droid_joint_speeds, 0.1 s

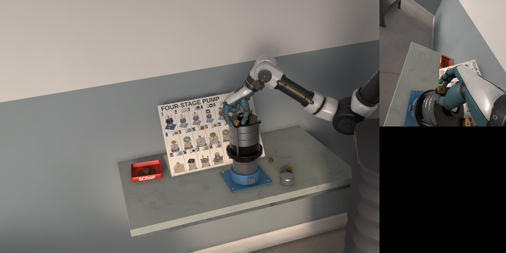R joints 21 20 105 23 -88 -1, 521 -316 280, 0 -1 -100, 99 13 0, 27, tips 15 25 124, 24 68 125, 6 68 125, -10 40 64, -22 40 59. Torso joints 447. Base. Camera 247 947 880, 31 -85 -43, -95 -30 -9

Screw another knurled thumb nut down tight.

[0.42, 0.34, -0.62, 1.45, -0.33, -1.86, 0.71, 0.000, 0.000, 0.000, 0.000, 0.000, 0.000, 0.000, 0.000, 0.000, 0.000, 0.000, 0.000, 0.000, 0.000, 0.000, 0.000, 0.000, 0.000, 0.00]
